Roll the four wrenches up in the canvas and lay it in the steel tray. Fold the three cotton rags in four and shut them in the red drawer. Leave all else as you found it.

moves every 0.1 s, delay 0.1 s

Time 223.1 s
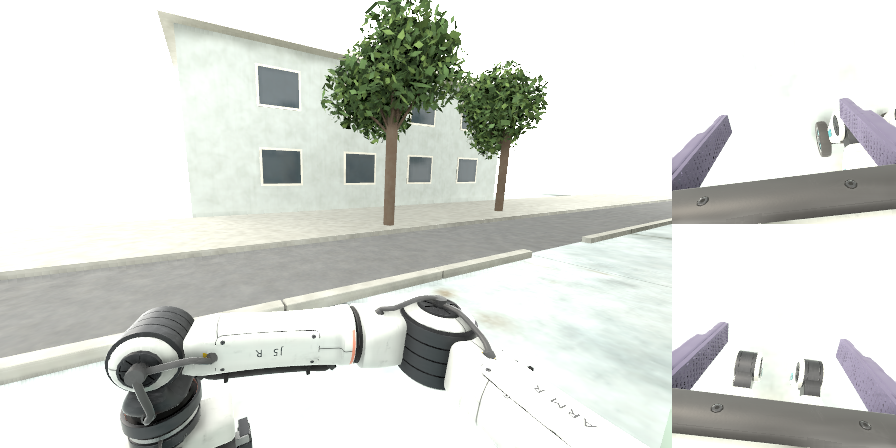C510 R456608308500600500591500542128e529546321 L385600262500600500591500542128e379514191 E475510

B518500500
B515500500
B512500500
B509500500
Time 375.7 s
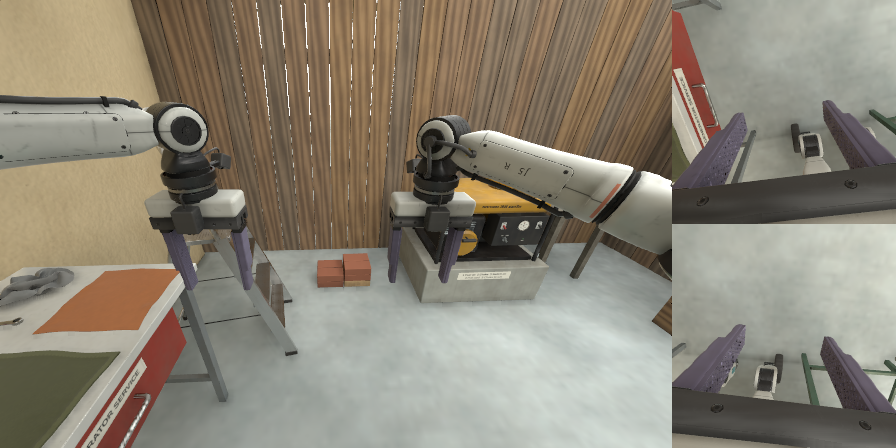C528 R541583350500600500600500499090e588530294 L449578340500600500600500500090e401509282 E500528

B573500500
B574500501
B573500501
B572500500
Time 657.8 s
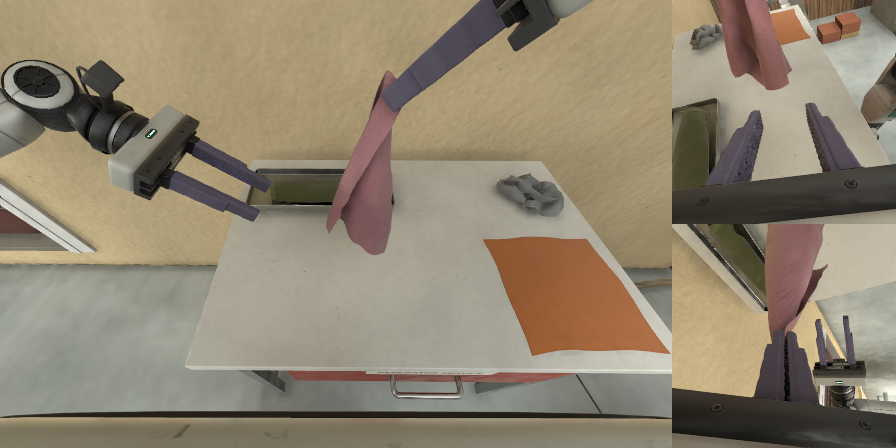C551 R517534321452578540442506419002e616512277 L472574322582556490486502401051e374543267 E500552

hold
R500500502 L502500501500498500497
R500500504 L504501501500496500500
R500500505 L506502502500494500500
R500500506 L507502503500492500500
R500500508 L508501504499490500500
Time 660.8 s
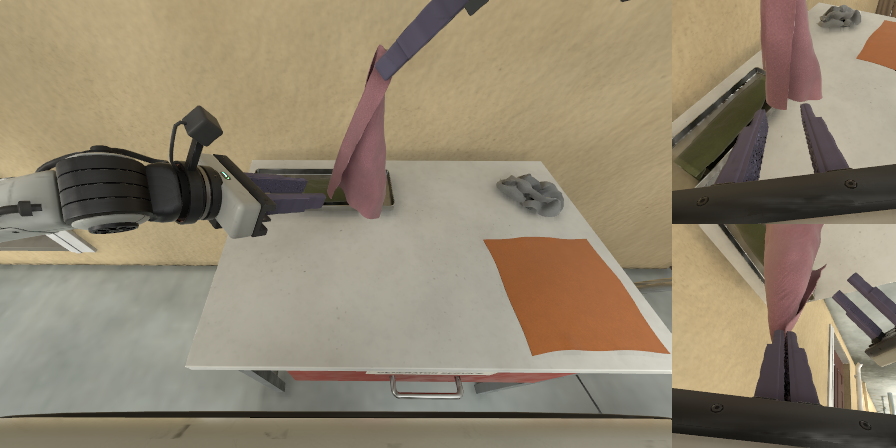C551 R517535341452578541442506419002e610514283 L491579330563555555566499425039e376544271 E500552

hold
hold
hold
hold
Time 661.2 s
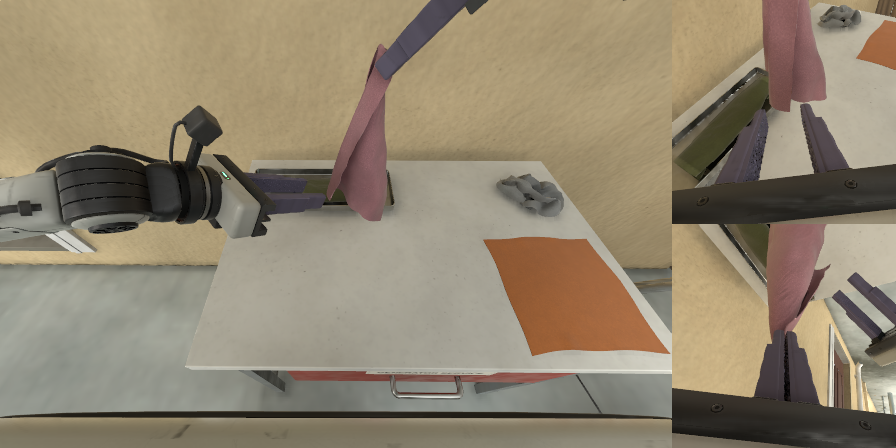C551 R517534341452578541442506419002e610514283 L491579331563555555566499425039e376544271 E500552

hold
hold
hold
hold
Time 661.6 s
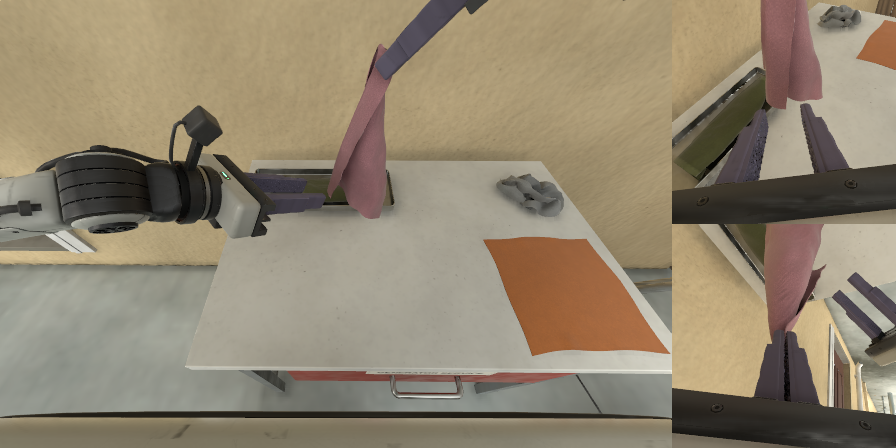C551 R517534341452578541442506419002e610514283 L491579331563555555566499425039e376544271 E500552

hold
hold
hold
hold
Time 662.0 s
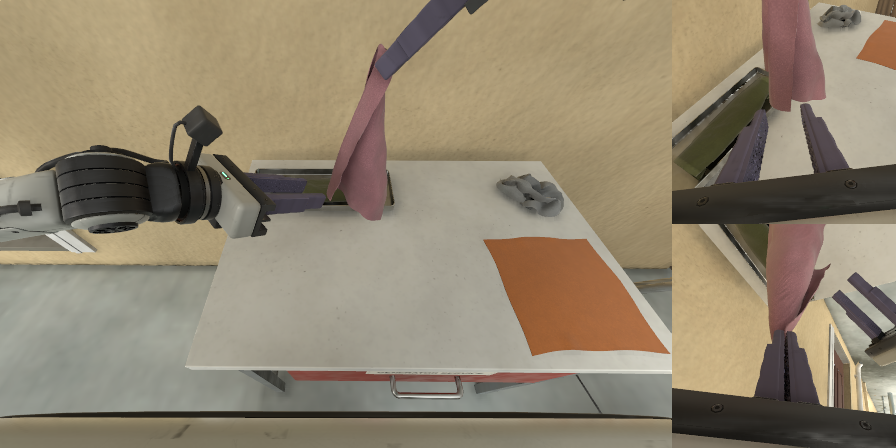C551 R517534341452578541442506419002e610514283 L491579331563555555566499425039e376544271 E500552

L501501501
L503503502
L505505504
L507506505
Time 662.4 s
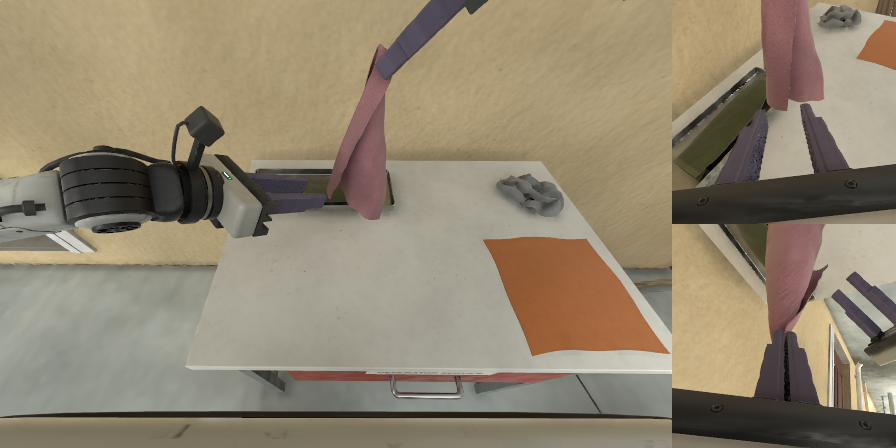C551 R517534341452578541442506419002e610514283 L491580331563555555566499425039e377544272 E500552

L508507505
L508507505
L508507505
L508507506
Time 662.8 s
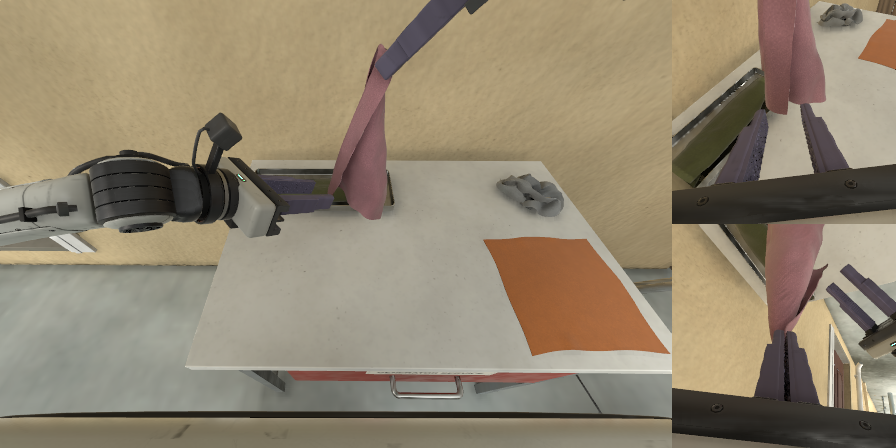C551 R517534341452578541442506419002e610514283 L495583333563555555566499425039e381547276 E500552

L508507506
L508507506e507502508
L508506505
L506505505
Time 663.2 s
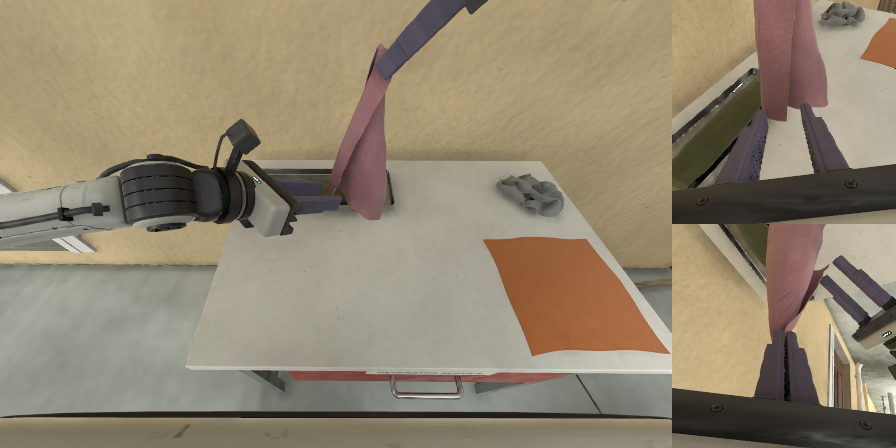C551 R517534341452578541442506419002e610514283 L499586336563555555566499425039e384548279 E500552

L505505503
L504503503
hold
hold
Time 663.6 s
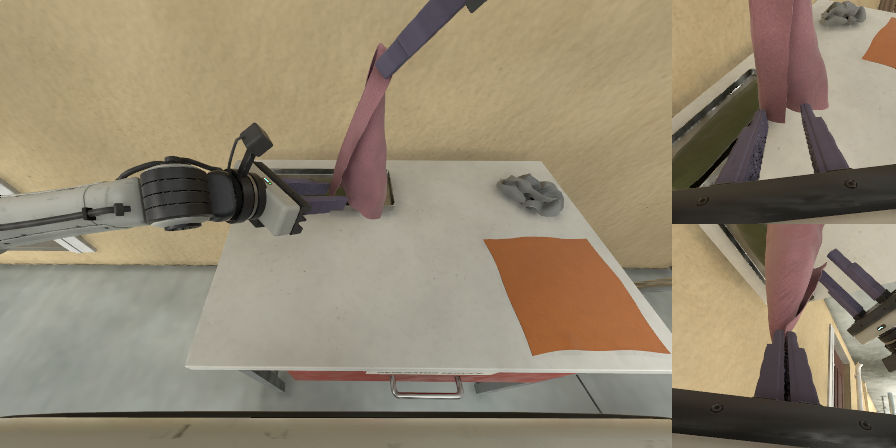C551 R517534341452578541442506419002e610514283 L501587338563555555566499425039e386550281 E500552

hold
hold
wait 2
L500501500500500500489
hold
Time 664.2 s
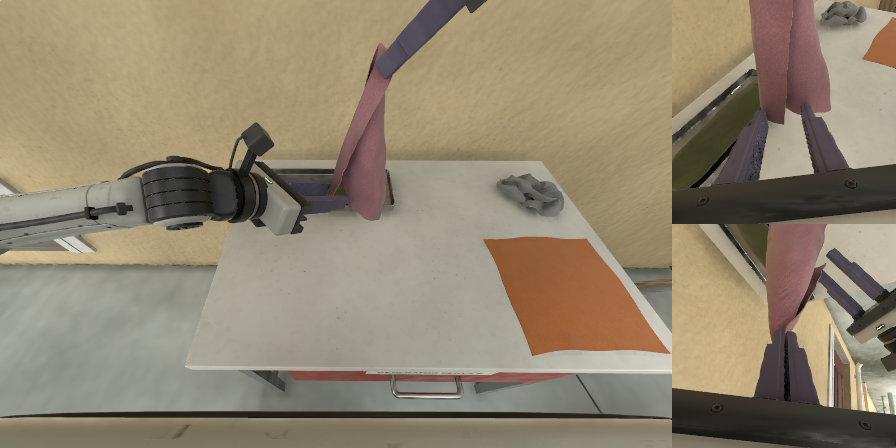C551 R517534341452578541442506419002e610514283 L501588337563555555566499425039e386550281 E500552

L500500500
hold
hold
hold
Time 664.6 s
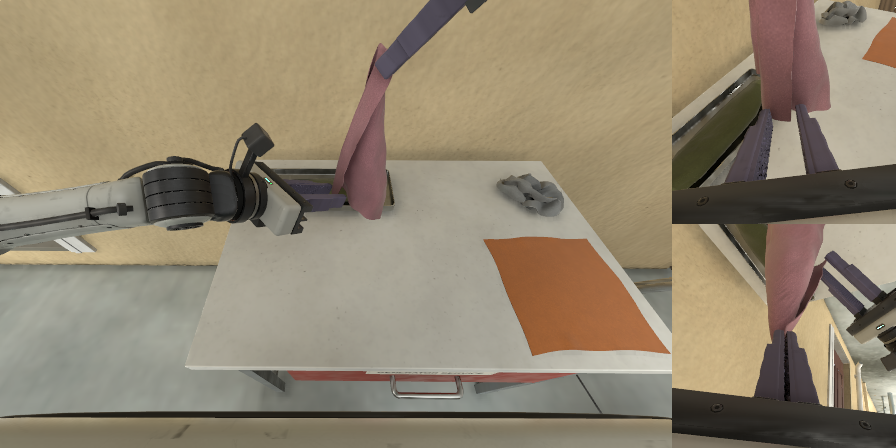C551 R517534341452578541442506419002e610514283 L501588337563555555566499425028e386550281 E500552

L500500500500500500489
hold
hold
hold
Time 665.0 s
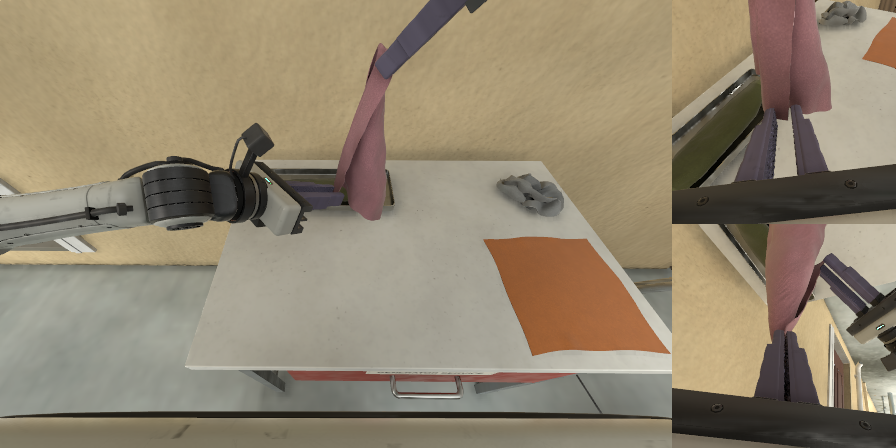C551 R517534341452578541442506419002e610514283 L501588337563555555566499425017e386550281 E500552

L500500500500500500491
hold
hold
L500500500500500500497
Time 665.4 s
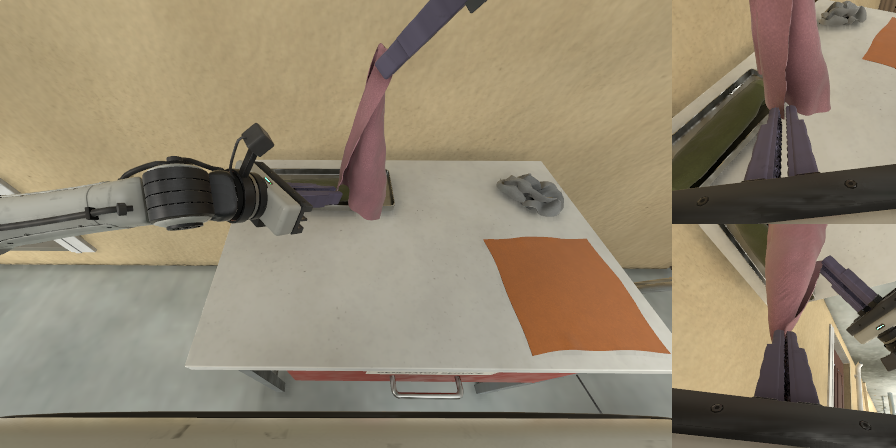C551 R517534341452578541442506419002e610514283 L501588337563555555566499425007e386550281 E500552

hold
L500500500500500500506
hold
hold
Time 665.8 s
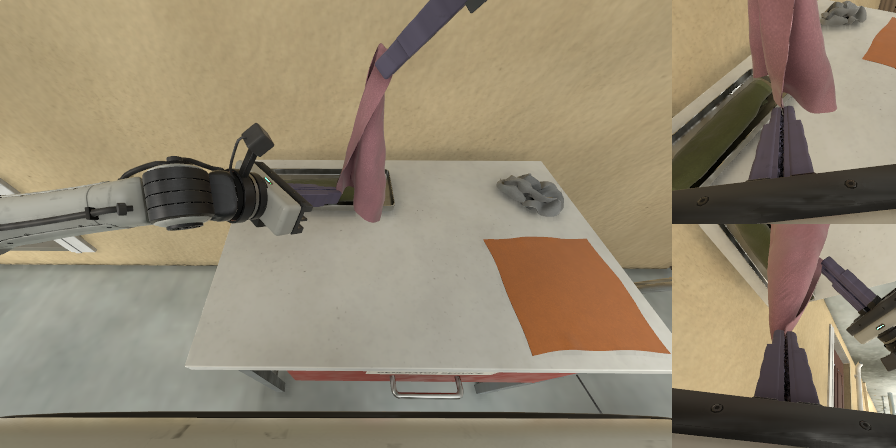C551 R517534341452578541442506419002e610514283 L501588337563555555566499425002e386550281 E500552

hold
hold
L500500500500500500494
hold
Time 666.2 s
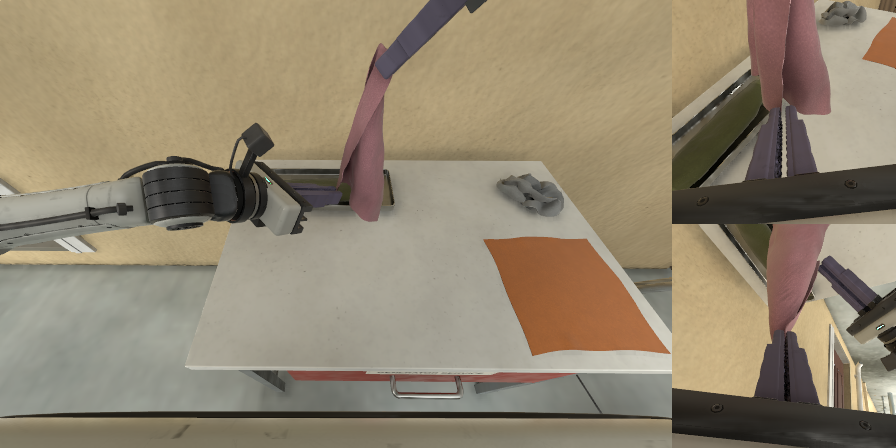C551 R517534341452578541442506419002e610514283 L501587337563555555566499425006e386550281 E500552

hold
hold
hold
hold
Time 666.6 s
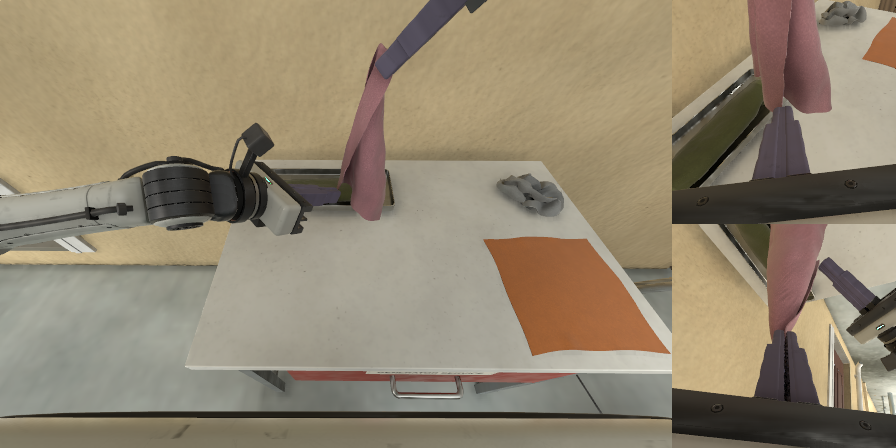C551 R517534341452578541442506419002e610514283 L501588337563555555566499425000e386550281 E500552

hold
hold
hold
L499499498500498500510
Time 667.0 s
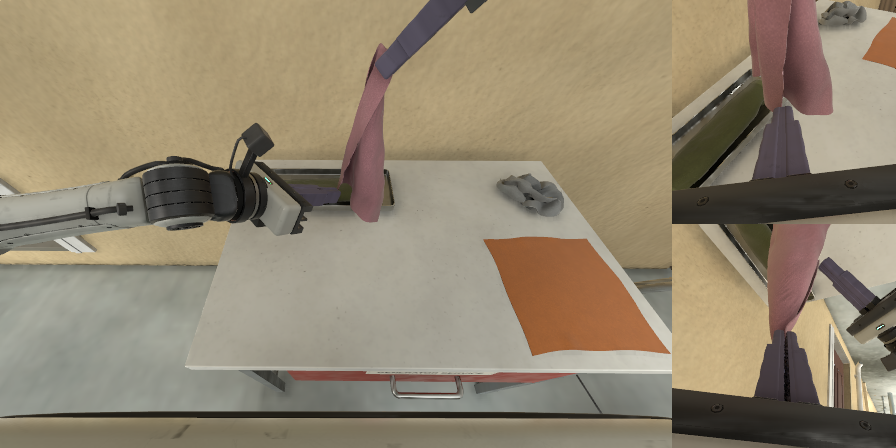C551 R517534341452578541442506419002e610514283 L501588337563555555566499425000e386550281 E500552

L497497496499496500518
L495496494499494501500
L494495493500493501532
L493493492500492501500
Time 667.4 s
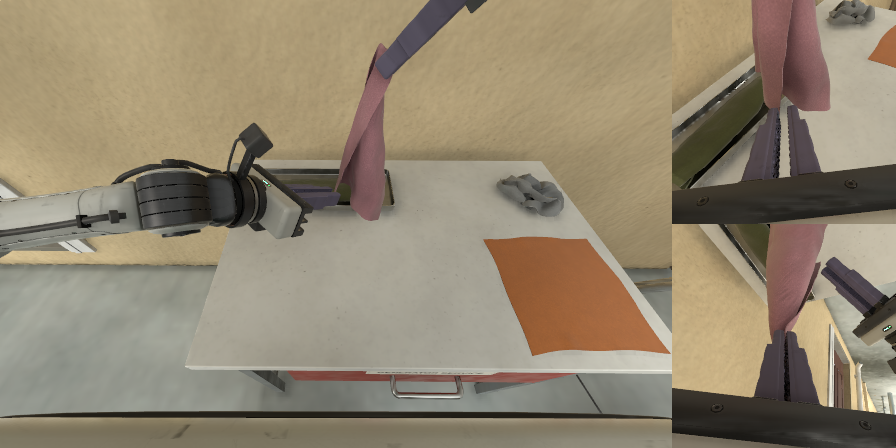C551 R517534341452578541442506419002e610514283 L499586335558556558571499430020e386550281 E500552

L492493491500491501513
L493493491499491501500
L494494492499492501506
L495495494500494501500
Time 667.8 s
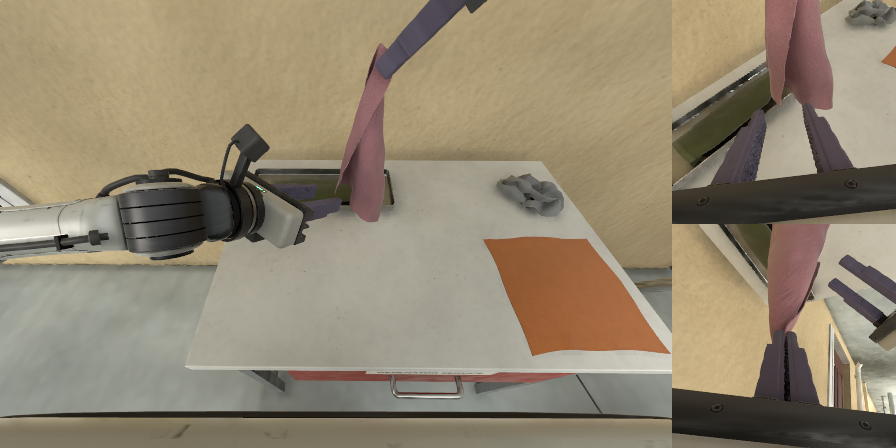C551 R517534341452578541442506419002e610514283 L495583331549558566580500441050e388551283 E500552

L496497495500496501500
L497498498500497500500
L499499499500499500500
hold
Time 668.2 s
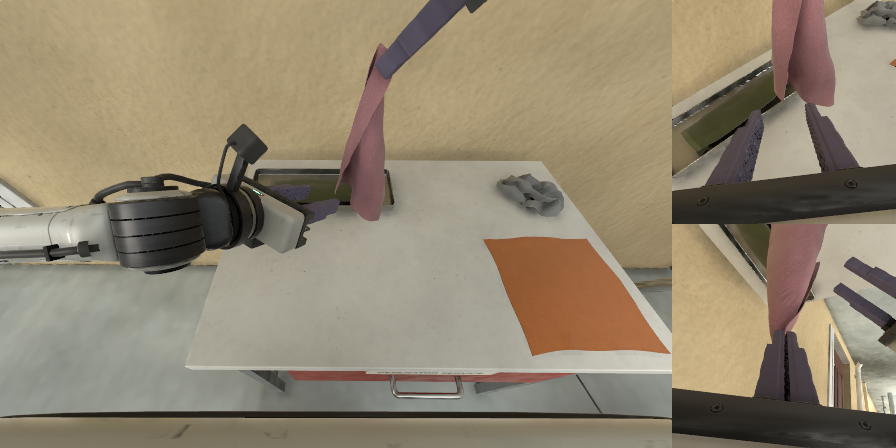C551 R517534341452578541442506419002e610514283 L494582330545558568583500444050e389551283 E500552

hold
hold
hold
hold
hold
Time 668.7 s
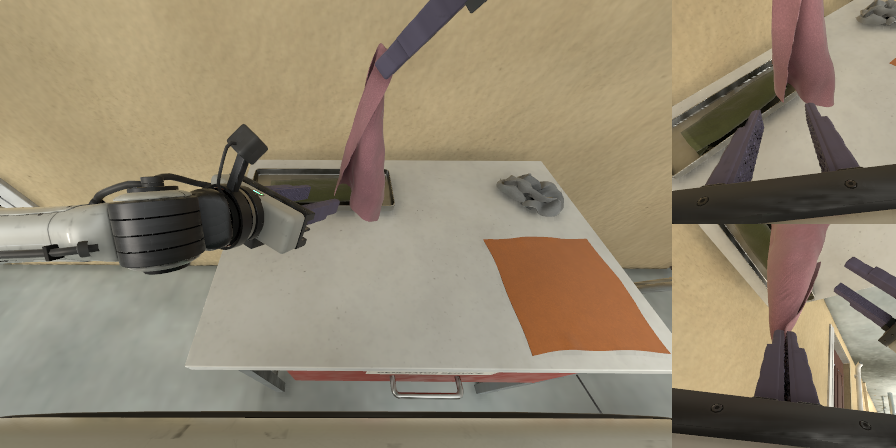C551 R517534341452578541442506419002e610514283 L494582330545558568583500444050e389551283 E500552

hold
hold
hold
hold
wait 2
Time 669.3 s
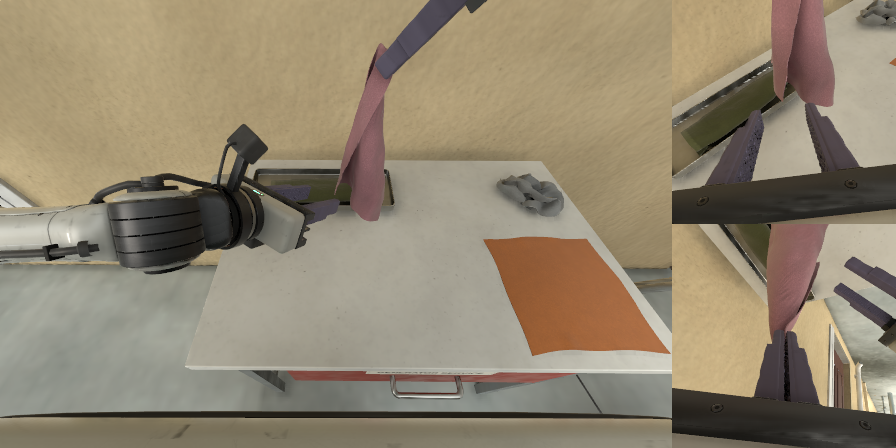C551 R517534341452578541442506419002e610514283 L494582330545558568583500444050e389551283 E500552

hold
L502501502
L503502504
L504503506
L505504508
L505505509
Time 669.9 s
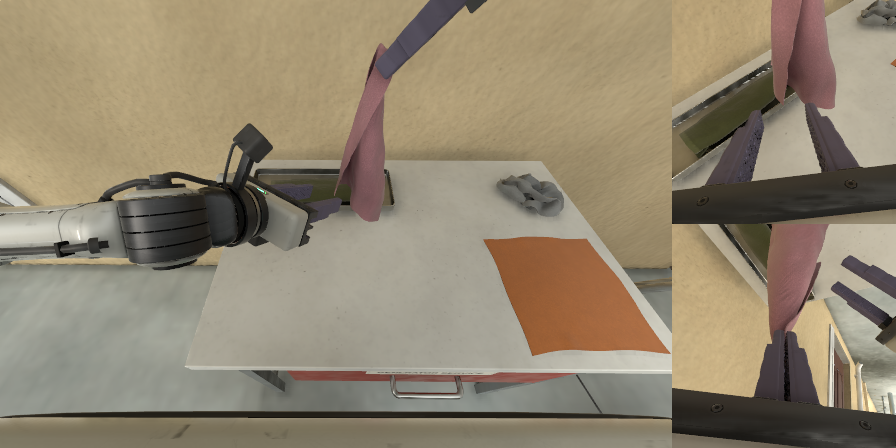C551 R517534341452578541442506419002e610514283 L496583332546558568583500444050e391552285 E500552

L506505509500500500497
L506504510500500500497
L507504510
L507505509e506500505
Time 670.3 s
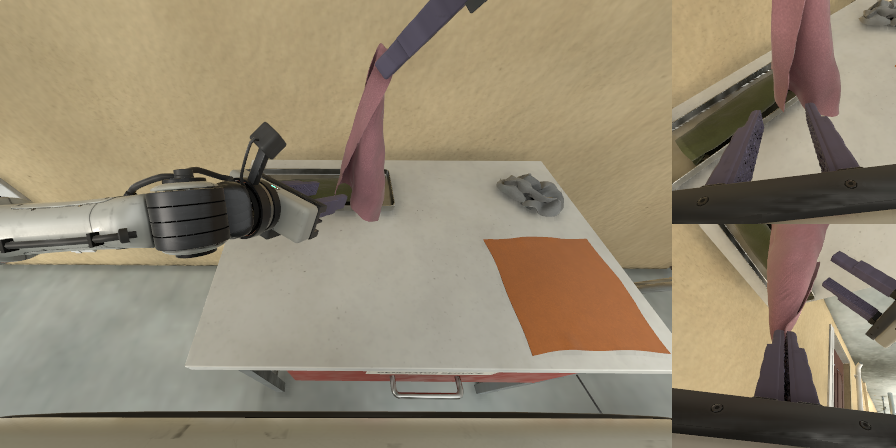C551 R517534341452578541442506419002e610514283 L498585336545558568583500444050e393553287 E500552

L506505509
L506504510
L506505510
L505504509
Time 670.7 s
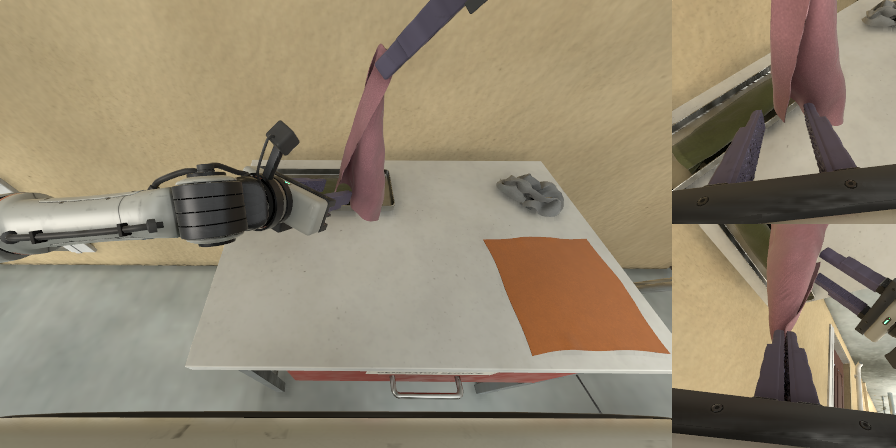C551 R517534341452578541442506419002e610514283 L501587340545558568583500444047e396554288 E500552

L505504508
L505503506
L503502505
L501501503
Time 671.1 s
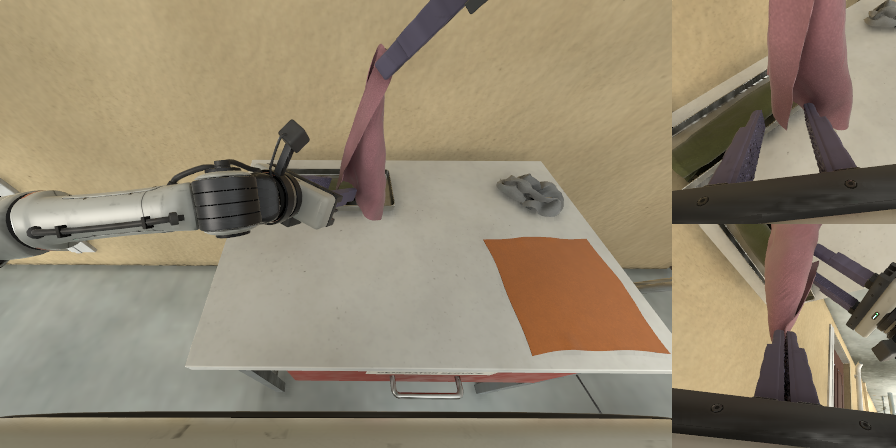C551 R517534341452578541442506419002e610514283 L503589344545558568583500444047e398555290 E500552

hold
hold
hold
hold
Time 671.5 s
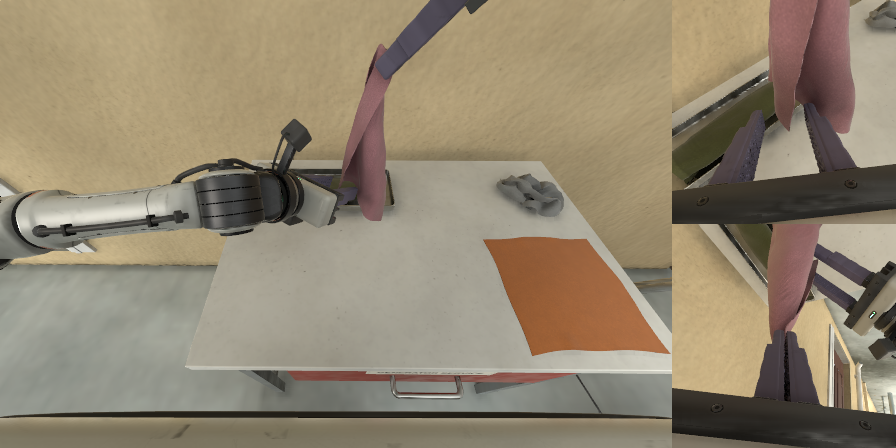C551 R517534341452578541442506419002e610514283 L504589344545558568583500444047e398555290 E500552

hold
hold
hold
hold
